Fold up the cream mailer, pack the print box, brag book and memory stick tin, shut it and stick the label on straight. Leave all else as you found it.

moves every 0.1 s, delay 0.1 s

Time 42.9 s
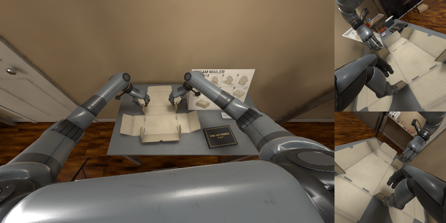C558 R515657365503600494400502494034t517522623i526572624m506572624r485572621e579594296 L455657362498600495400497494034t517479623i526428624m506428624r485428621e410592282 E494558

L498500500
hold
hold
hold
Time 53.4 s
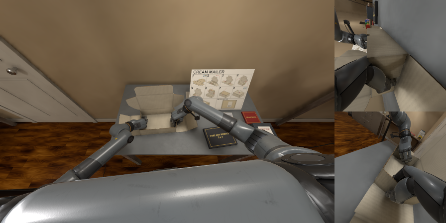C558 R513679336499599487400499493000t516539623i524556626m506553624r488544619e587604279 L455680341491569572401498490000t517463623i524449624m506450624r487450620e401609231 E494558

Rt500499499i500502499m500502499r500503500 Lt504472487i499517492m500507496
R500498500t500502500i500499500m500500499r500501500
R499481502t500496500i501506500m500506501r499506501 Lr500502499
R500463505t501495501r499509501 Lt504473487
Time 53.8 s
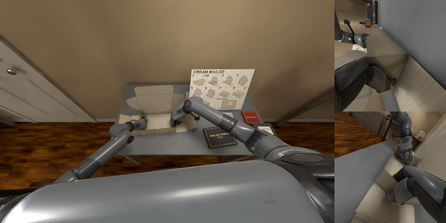C558 R514678335500599487400499493002t516537622i524558626m506554623r487547619e588603279 L455680341491569572401498490000t517463623i524449624m506449624r487450620e401609231 E494558

R504457506502502502500t501490501i501509499m500509501r499516501 Lt504473488
R513461505504504506500t501497501i500502500m500503501r499510501
R533471504508509514500i500499500
R551483504511514521500t500504500m500498500r500498501
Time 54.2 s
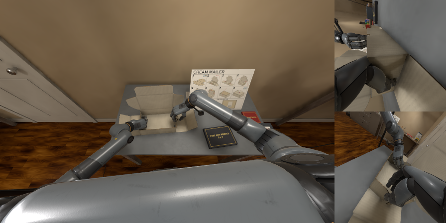C558 R518660338492599492400492497016t517530623i525564625m506562625r486561620e599598272 L455680341491569572401498490000t517463623i524449624m506449624r487450620e402610231 E494558

R560495504510517525500t500502500m500499500
R561504504508518526500t500508498i500496499m500498499r500495500
R560513504506518527500t500502500i500497500m500498500r500498500
R557521504504517527500t500503500i500495500m500495500r501494500
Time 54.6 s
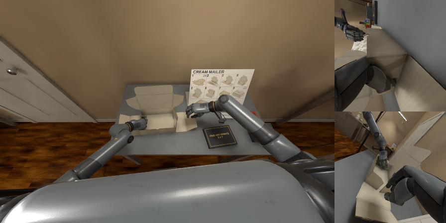C558 R542658340458590512412456518008t517536623i525561624m506560624r486558621e605600251 L454680341491569572401498490000t517463623i524449624m506449624r487450620e401609232 E494558

R541533502504514523500t500501501i500496500
R521543500504510518500t500503501i500495500m500495500r500495500
R504542500499507511500t500503500i500495500m500495500
R497536500494504505500t500505500i500495500m500495500
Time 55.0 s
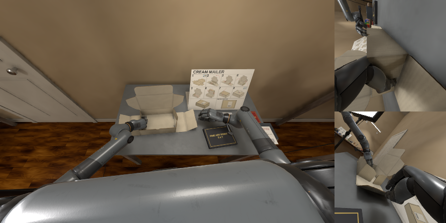C558 R556672341435572526434430529001t517538624i524556625m506555625r487553621e593610252 L454680341491569572401498490000t517463623i524449624m506449624r487450620e401610231 E494558

R497521501495502501500t500505498i500497499m500499499
Rt501514495i499493497m500497498
R499501500499500499500t503524490i499487494m500494497
Rt502516494i499490496m500495498
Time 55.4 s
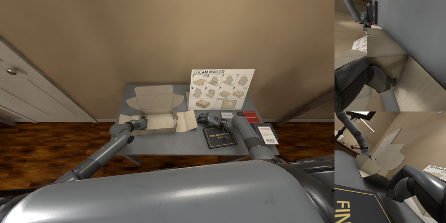C558 R555679341434571524437430534000t517543622i524553624m506552624r487552621e591611255 L455680341491569572401498490000t517463623i524449624m506449624r487450620e401610231 E494558

R497501501t502510496i499493497m500497499
R487502501501500502500t501505498i500496499m500499500r500501500
R475503502502501504500t501497500i500501500m500503500r500503500
R472502502502501504500t500493501i500504501m500505501r500504500
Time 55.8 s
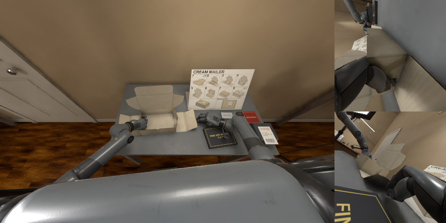C558 R551679341433570525439429534000t516543622i524553625m506552624r487552621e588612255 L455680341491569572401498490000t517463623i524449624m506449624r487450620e401610231 E494558

R475502502501500503500t500493500i500505500r500504500
R480502501t500495501e495503500
R485501502501500500500t500496501i500504500m500503500r500503500e499501499
R491498501502500500500t500497501m500504500r500503500 Li499516493m500506497
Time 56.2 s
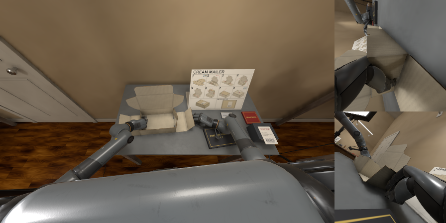C558 R541680341430567526441426533004t516536623i524557625m506556625r487557621e585614255 L455680341491569572401498490000t517463623i524449624m506449624r487450620e401610231 E494558

R494496501503500499500t500497500i500504500r500503500
R495495501504500499500t500496500i501507500m500505500r500505500
R496494501504501498500t501498500i500505500m500502500r500502500
R496493501504501498500t501494500i501511500m500506500r499507500
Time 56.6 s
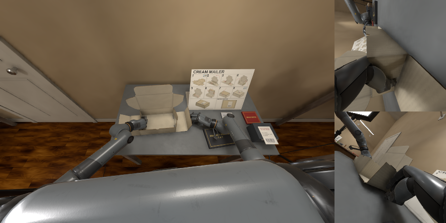C558 R539678342431566530441425529011t516532624i525559624m506561625r486561621e586614252 L455679341491569572401498490000t517463623i524449625m506449624r487450620e401609231 E494558

R495492501503501497500t500498500i501509501m500502500r500503500
R494492501503501498500t500493500i501515501m500507500r499507500
R493492500503501499500t500497500i501512502m500502500r500502500
R492492501504501500500t500492500i502517501m500507500r499507500
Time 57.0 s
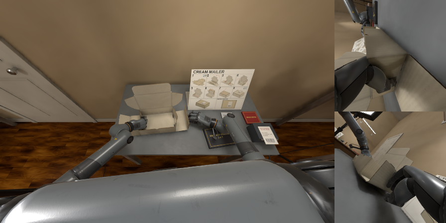C558 R538674342434567534439426527021t517528624i525565623m506566625r486567621e586614248 L454679341492568573401498490000t517463623i524449625m506450624r487451619e401609231 E494558

R491492501504501501500t500498500i501514502m500502500r500502500
R489493501504500502500t500493500i502520501m500507500r499507500
R488493501505499503500t500498500i501516502m500502500r500502500
R488494501506499503500t500493500i502517500m500507500r499507500
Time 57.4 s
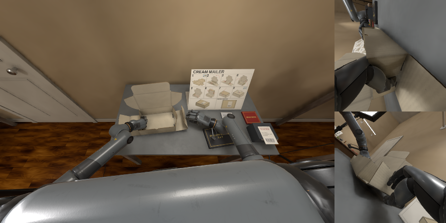C558 R535671342433563539440423522036t517522624i526577624m506572625r485572621e585615246 L455679341492568573401498490000t517463623i524449625m506450624r487451619e401609231 E494558

R489495501505499503500t500497500i501509500m500503500r500502500
R490495501505499504500t500492500i501510499m500508500r499507500
R489494502506498504500t500496500i500502500m500504500r500503500
R488495502506497503500t500491500i500498500m500510500r499508500
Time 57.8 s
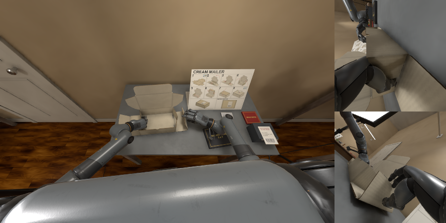C558 R531668342429556543444418515051t517516624i528591624m506577625r485578621e581616246 L455679341491568572401498490000t517463623i524449625m506450624r487451619e402610231 E494558

R486495502506495503500t500496500i499492501m500507500r500504500
R484496502506494503500t501492500i500498501m500508500r499508500
R483496503506494503500t502497500i500499501m500503500r500504500
R482496504505493503500t502494500i501506500m500506500r499508500
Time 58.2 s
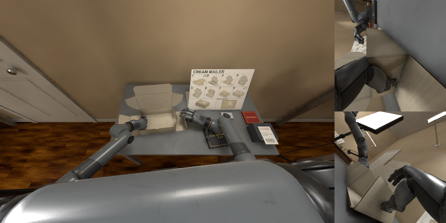C558 R525665342424549543447415503065t515504623i527586625m506586625r484585621e578617251 L454679341490568572401497489000t517463623i524449625m506450624r487451619e402610231 E494558

R481496504505492502500t503498500i500503500m500504500r500504500 Li499517491m500505497
R480497504506491501500t503495500i501506500m500506500r499507500
R480497504506490499500t503497500r500504500
R480498505506490497500t502496500i500504500m500504500r500504500
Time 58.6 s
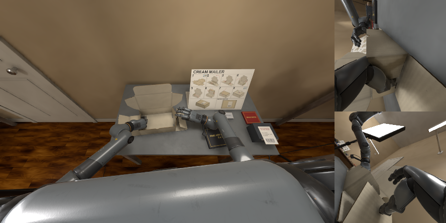C558 R518663343418544537449415489077t517498623i528592625m506592625r483592622e575617259 L454679341490568572401498489000t517463623i524448625m506450624r487451619e402610231 E494558

R481499505505491494500e500496516
R482500504504493491500e503496511
R484501503504494490500t500501501
R490501502502497493500
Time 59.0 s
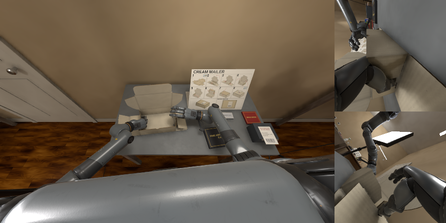C558 R510663344419550531443422476083t518495623i528594625m506595625r483595622e576616264 L455679341490568572401498489000t517462623i524448625m506450624r487451619e402610231 E494558

Rt500502501
R499501501500500500500t500502500
Rt500503500
hold
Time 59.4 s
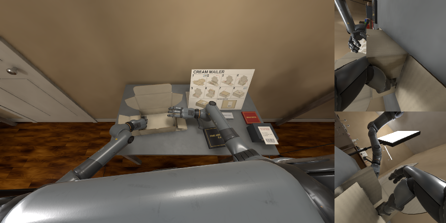C558 R509663345420553530440424474081t517497624i528594625m506595625r483595622e576615264 L455680341490568572401498489000t517462623i524448625m506450624r487451619e402610231 E494558

Rt500502500
hold
Rt500501500
R498501501
hold
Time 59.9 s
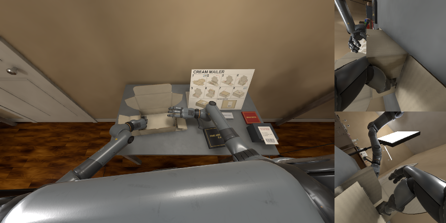C558 R509663345420553530440424474079t517499624i528594625m506595625r483595622e576615264 L455680341490568572401498489000t517462623i524448625m506450624r487451619e402610231 E494558

hold
hold
R496504502501501491500t500502500i500499500m500498500r500499500
R492506504502501481500t500504500m500499500r500495499
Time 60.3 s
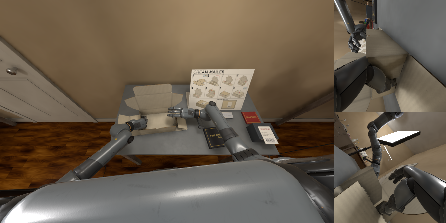C558 R508663345421554530439425474078t517500624i528594625m506595625r483595622e576615263 L455680341491568572401498489000t517462623i524448625m506450624r487451619e402610231 E494558

R492507503503502478500t500513501i500493501m500496500
R494508503503504480500t500517500i499490501m500494500r500495500
R495508502502505481500t501524498i499486500m500491499r500497500
R496507502501505481500t501520497i499487499m500491499r500495500
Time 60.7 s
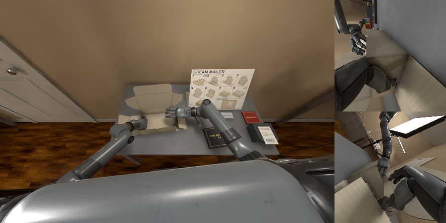C558 R506667346443574536418449474057t517515624i527586626m506590625r484589621e582614261 L455680341491568572401498489000t517462623i524448625m506450624r487451619e402610231 E494558

R497507501502505482500t502520495i499485498m500488499r500495500
R498507502503505484500t499488500i500500499m500495500r501492500
R498508501502505485500t499483502m500498501
R499507501502505486500t499485502i500504500m500498500r501493500
